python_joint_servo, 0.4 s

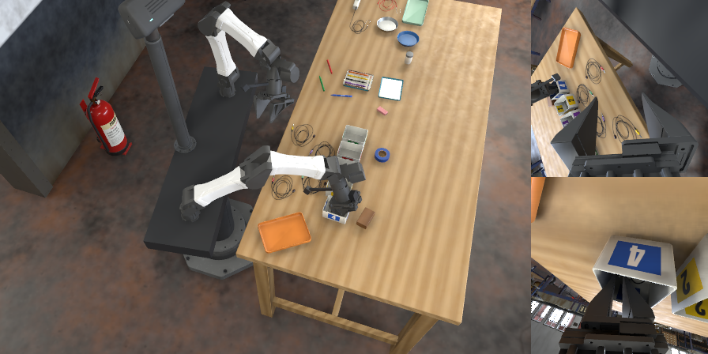R joints 15 59 48 53 115 26, 595 -211 22, 40 -33 -85, 30 93 -22, 13. L joints 23 -10 123 49 60 77, 267 80 167, 5 -56 -82, -75 52 -40, 75. Camera 541 -1050 1580, -13 52 -84, 98 18 -4
right.servo_j([0.267, 1.035, 0.846, 0.921, 2.015, 0.449])
right.gripper.move(0.013)
left.servo_j([0.398, -0.171, 2.140, 0.864, 1.046, 1.348])
left.gripper.move(0.075)

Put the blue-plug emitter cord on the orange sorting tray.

right.servo_j([0.267, 1.053, 0.824, 0.921, 2.022, 0.446])
